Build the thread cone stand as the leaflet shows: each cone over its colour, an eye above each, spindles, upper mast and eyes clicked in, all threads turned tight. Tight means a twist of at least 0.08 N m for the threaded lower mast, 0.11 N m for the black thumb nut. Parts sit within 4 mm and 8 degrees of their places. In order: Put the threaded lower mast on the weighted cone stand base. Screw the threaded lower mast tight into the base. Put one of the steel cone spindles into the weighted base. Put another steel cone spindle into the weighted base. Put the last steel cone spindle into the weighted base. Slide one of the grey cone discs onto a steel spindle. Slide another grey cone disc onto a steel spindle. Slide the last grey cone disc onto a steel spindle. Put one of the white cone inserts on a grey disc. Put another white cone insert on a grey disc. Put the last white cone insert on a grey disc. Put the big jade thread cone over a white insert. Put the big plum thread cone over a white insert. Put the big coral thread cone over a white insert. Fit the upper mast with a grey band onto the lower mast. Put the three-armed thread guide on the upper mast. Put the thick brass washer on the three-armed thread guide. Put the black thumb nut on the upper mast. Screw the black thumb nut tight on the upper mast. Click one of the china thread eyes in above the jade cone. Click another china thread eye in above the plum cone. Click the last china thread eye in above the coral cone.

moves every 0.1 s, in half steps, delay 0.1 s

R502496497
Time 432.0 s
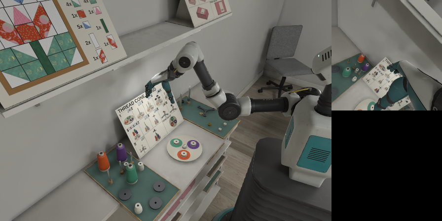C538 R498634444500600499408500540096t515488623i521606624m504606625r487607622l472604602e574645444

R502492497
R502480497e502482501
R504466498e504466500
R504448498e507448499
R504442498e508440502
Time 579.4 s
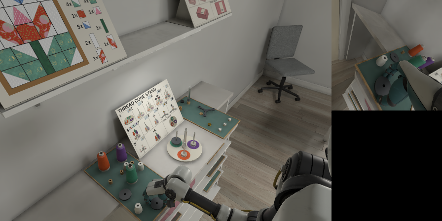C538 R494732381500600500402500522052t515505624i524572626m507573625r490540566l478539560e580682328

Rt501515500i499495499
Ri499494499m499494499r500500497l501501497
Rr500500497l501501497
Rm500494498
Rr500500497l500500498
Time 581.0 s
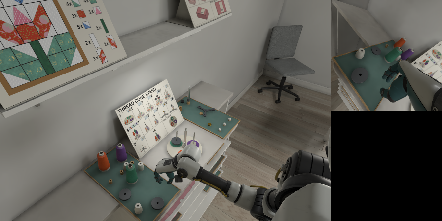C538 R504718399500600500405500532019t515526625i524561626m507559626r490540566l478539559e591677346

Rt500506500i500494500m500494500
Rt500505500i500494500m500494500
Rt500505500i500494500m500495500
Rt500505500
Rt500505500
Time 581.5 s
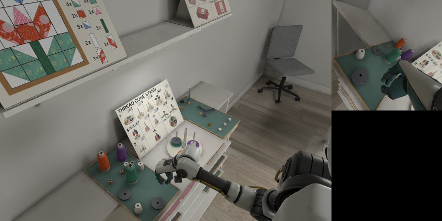C538 R504718399500600500405500532003t515534625i524552626m507551626r490540566l479539559e591677346

Rt500506500m500500499
Rt500506500
Rt500506500
Rt500504498i499498499m500498499
Rt500506498i499497499m499497499r500501498l500500499
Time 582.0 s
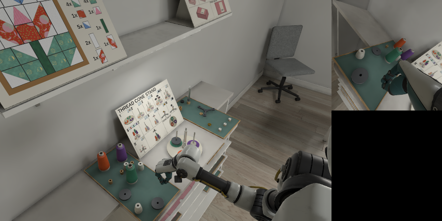C538 R504718399500600500405500532000t515541625i524551626m507551625r490540566l479539559e591677346

Rt500502498i499498499m499498499l500500498
Rt500503499i500498499m500498499r500500497
Rm500498499r500500497l501501498
Rl501501498
Rr500501498
Rl500500499
R497496494i499499500m500499500
R491494479500494500500t500493501i501509502m501510502r500500501l500500501
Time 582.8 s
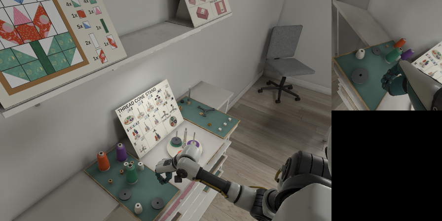C538 R504718399500600500405500532000t515541624i524550625m506550625r490541561l479540555e591677346

R486492460500488500500t500476501i502525502m501527502r500499503l500499502
R478492441500480500500t500466500i502532500m500530500r500498503l501499503
R474494432500478500500t500472499i500528498m499527498r500499503
R472500431500480500500t500485499i498516498l500500502
R478510441500484500500i498507499
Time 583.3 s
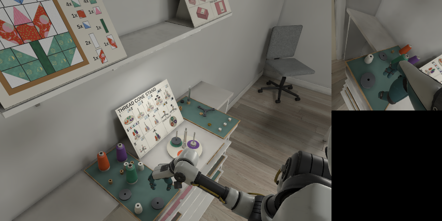C538 R499717387500600500402500519060t515508625i525584626m506584625r490540565l479539558e586680336

R488522465500490500500r500501501
R495528485
R499520497
hold
hold
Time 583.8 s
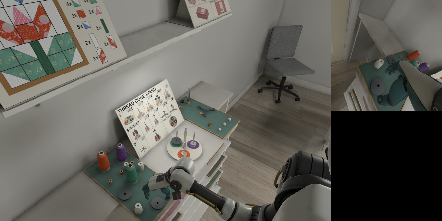C538 R497722381500600500401500514067t515505624i524588625m506588625r490540566l479539559e584681332

hold
hold
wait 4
R499514497
R499530497
R499542497
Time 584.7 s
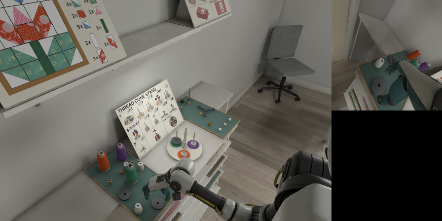C538 R497725381500600500401500514067t515505624i524588625m506588625r490541566l479539559e584682331

R499538497
R499532497
R501524498
hold
hold
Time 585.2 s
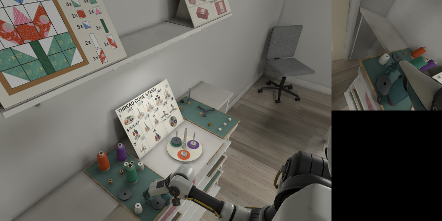C538 R497732381500600500401500514068t515505624i524588625m506588625r490541566l479539559e583682331

hold
Rt500505500i500495500m500495501
hold
Rt500505500i500495500m500495500
Rt500505500i500495500m500495500
Rt500505500i500495500m500495500
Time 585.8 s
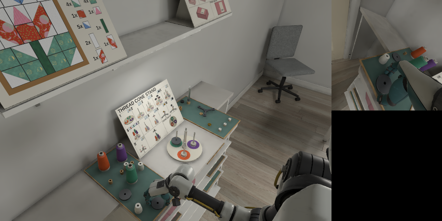C538 R497732381500600500401500514061t515506624i524582625m506583625r490541566l479539559e583682331

Rt500506500i500495500m500495500
Rt500501500i500495500m500495500
Ri500495500m500495500
Ri500495500m500495500
Ri500498500m500499500
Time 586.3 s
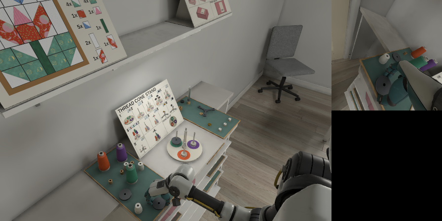C538 R497732381500600500401500514054t515506624i524575626m506575626r490541566l479539559e583682331

Rt500507500m500499499
Rt500512500i500497499m500497499r500500497l500500498
Rt501515500i500495499m500495499l501500497
Rm500495499
Rt501515499i499494499m500494498r499500497l501501497
hold
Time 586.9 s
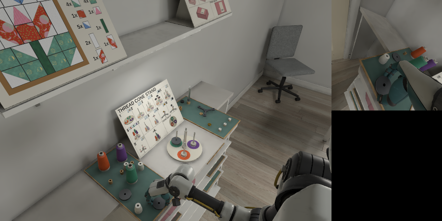C538 R497732381500600500401500514052t515507624i524574625m506574625r491540563l479539557e583682331

Rr500500497l500500498
Rm500494499r500501497l500500498
R500490500
R502470504r500501497l500501498
R511450525500504500500
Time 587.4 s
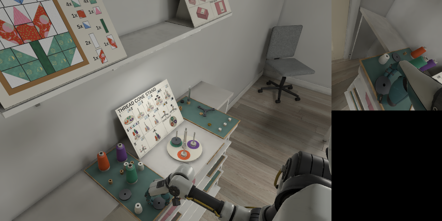C538 R497729381500600500401500514040t516516624i523571625m506571625r490541558l479540553e584682331

R528444553500510500500t500509499i500493499m500493499r500501498l500501498
R538442579500514500500t500506500i500493500m500494500
R545448590500516500500t500506500i500494500m500495500r499501499l500501499
R531466563t499501501i501499501m500498501r500498510l501498508
R513484526t499501501i501498501m500498501r500498510
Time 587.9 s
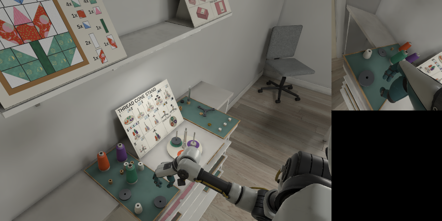C538 R506718398500600500403500523021t516526623i523563625m506563624r490541558l478541553e594676348

Rt499502501i500498501m500497501
Rt500504500i500496500m500496500
Rt500505500i500495500m500496500
Rt500505500i500495500m500495500
Rt500504500i500495500
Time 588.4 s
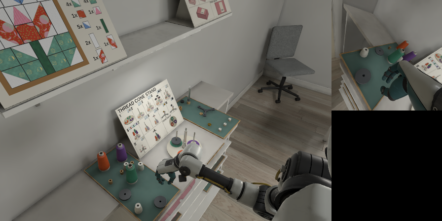C538 R506718398500600500403500523011t515531624i524558626m506557625r490540566l479539559e594676349

Rt500504500i500494500m500495500
Rt500504500i500494500m500495500
Rt500504500
Rt500504500
Rt500505500
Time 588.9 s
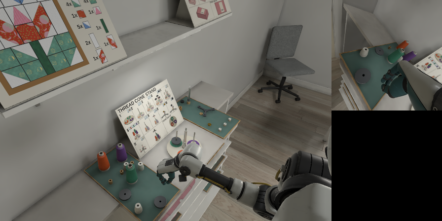C538 R506718398500600500403500523000t515537624i524550626m506551625r490540566l479539559e594676349

Rt500505500
Rt500505500
Rt500503499i499498499m500498499
Rt500507497i499496498m500496498r500500498l500500499
Rr500500497l500500497
Rt500503499i499498500m500498500r500500497
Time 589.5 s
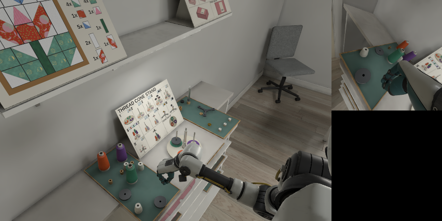C538 R506718398500600500403500523000t515542624i524550625m506550625r490540565l479539558e594676349

Rr500500497l501500497
Ri499498499r500500497l500501498
Rr500501498
R499496497500498500500m500499499
R496496491500486500500t500496501i501507502m501507501r500501501l500500501
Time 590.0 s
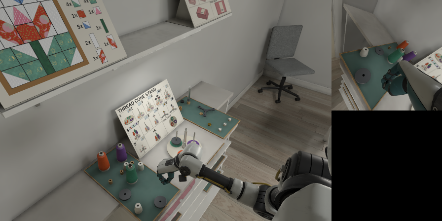C538 R506718398500600500403500523000t515541624i523550625m506549625r490541561l478540555e594676349

R494494483500472500500t500479502i503522503m501519502r500500502l501499502
R492494477500462500500t500467501i501532502m501536501r500501503l501498503
R491494476500460500500t500470499i500529499m499529499r500500502
R491494476500458500500i498518497m499519498r500500502l500500502
R491494476500458500500
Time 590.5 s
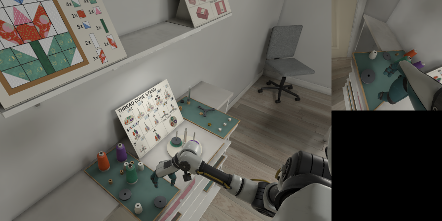C538 R504717394500600500400500494063t515507625i524585626m506585626r490541564l479538558e592675352

R492494477500458500500r500500502
R492496477500460500500r500499501l500500501
R492496477498460499500r500499501
R492496474498460499500
R491496476500460500500
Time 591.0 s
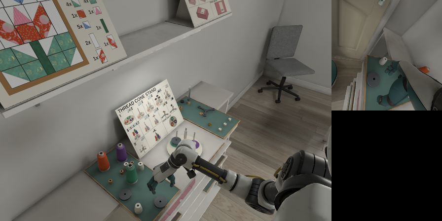C538 R502716388500600500408500460068t515505624i524588625m506588625r490540566l479539559e587674354

R491500476500460500500
R492502477500460500500
R492504477498462499500
R495516481500474500500
R496528486
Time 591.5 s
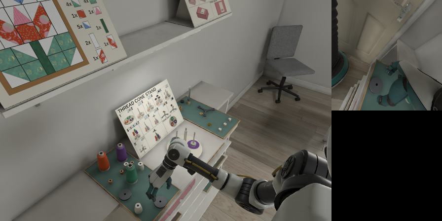C538 R500718383500600500425500433068t515505624i524588625m506588625r490540566l479539559e579674354

R499526493
hold
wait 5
R501496498
hold
hold
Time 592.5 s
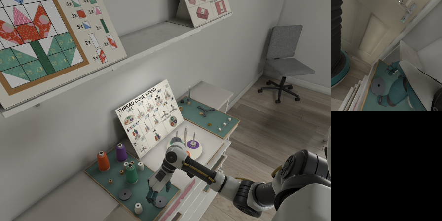C538 R500722383500600500426500433068t515505624i524588625m506588625r490540566l479539559e578675353

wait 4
R499514497
R499530497
R499540497498500499500
R499536497
R499530497
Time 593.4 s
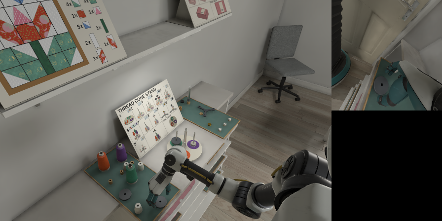C538 R500729383500600499426500433068t515505624i524588625m506588625r490540566l479539559e576675351

R499522497
R501512498
hold
hold
Rt500506500i500494500m500495500
hold
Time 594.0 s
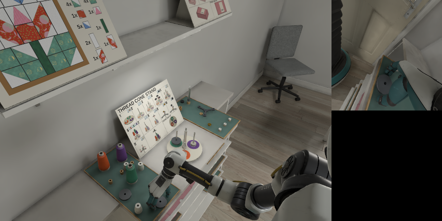C538 R500732383500600499426500433068t515505624i524588625m506588625r490540566l479539559e576676351

Ri500494500
Rt500505500i500495500m500495500
Ri500495500m500495500
Rt500504500i500495500m500495500
Rt500499500i500501500m500495500
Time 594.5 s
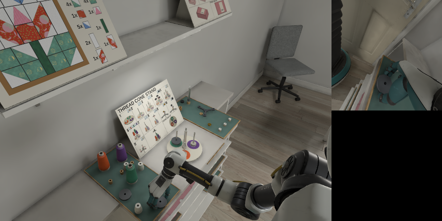C538 R500732382500600499426500433054t515512624i524580625m506582625r490540566l479539559e576676351

Ri500501500m500495500
Rt500501500i500499500m501500500
Rt501506500i500497500m500499500r500500499
Rt501511499i500495499m500497499r500500497l500501498
Rt501513499i499494500m500495499l501500497
Rm500494499r500500497l501501497
Ri499493500m500493499r500500497l501501497
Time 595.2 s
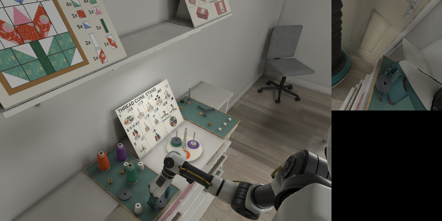C538 R500732383500600499426500433052t515513624i524579625m506580625r490540563l479539557e576676351

Rt500512499r500500497
Rm500494499r500500497l500500498
Rr500500497l500500498
hold
R500486500502502501500t501512499r499501498l500501498
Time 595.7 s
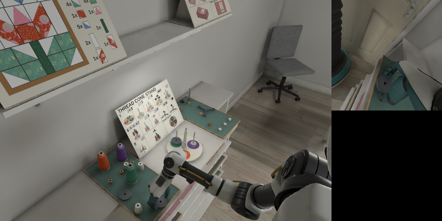C538 R500732383500600499426500433051t515513624i524579626m506579625r491540559l479540554e576676351

R504464505502504501500
R512450516500512500500
R526452531500526500500r500501499l500501499
R535462543500538500500
R540468551500544500500
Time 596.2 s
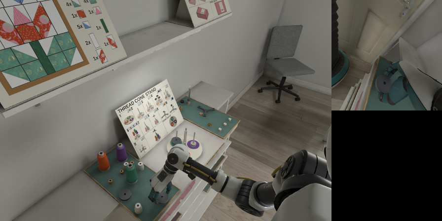C538 R504724387500600500418500442051t515513624i524579626m506579625r490541557l478541552e586674356

R539472550500542500500m500496499r500501499
R540474551500542500500
R540474551500542500500
R539474552500544500500
R539474552500544500500
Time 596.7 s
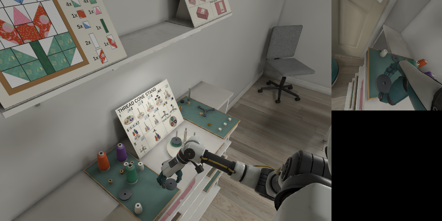C538 R514718400500600499403500475051t515513624i524579626m506579625r490542556l478542551e603666364

R539476552501542498500
R542476552503542499500
R540476551502542501500
R540476551500542500500
R538476551500542500500
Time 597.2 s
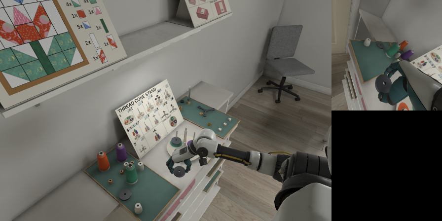C538 R524712413500600500401500512051t515513624i524579626m506579625r490542556l478542551e616654371

R538476551501542498500
R539474552501544498500
R539474552500542500500
R539476552500542500500
R539476552500544500500
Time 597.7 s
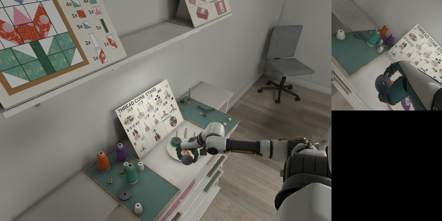C538 R534707427500600500411500546051t515513624i524579626m506579625r490542556l478542551e624639378

R539476552501544498500
R539474552501544498500
R537476553500542500500
R532478557500544500500
R527480561500544500500
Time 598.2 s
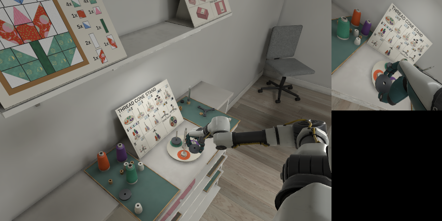C538 R543702440500600500434501575051t515513624i524579626m506579625r490542556l478542551e625627383

R519482564503544499500
R513486565503542499500
R506490570501538498500
R499494578500532500500
R491500580500522500500
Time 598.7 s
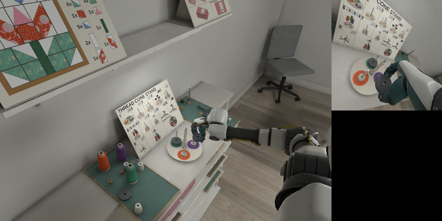C538 R547699458500600500464501593051t515513624i524579626m506579625r490542556l478542551e615643381

R489506579
R488514565
R492524539
R495524518
R498512503
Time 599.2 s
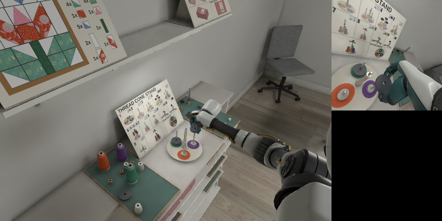C538 R545703473500600499471501596051t515513624i524579626m506579625r490542556l478542551e596651381

hold
hold
hold
hold
hold
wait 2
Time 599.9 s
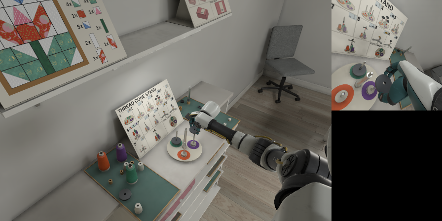C538 R545704474500600500471500596051t515513624i524579626m506579625r490542556l478542551e595652381

R505502491501500507500
R508508486501500514500
R508510486500500512500
R504506493
R499504497
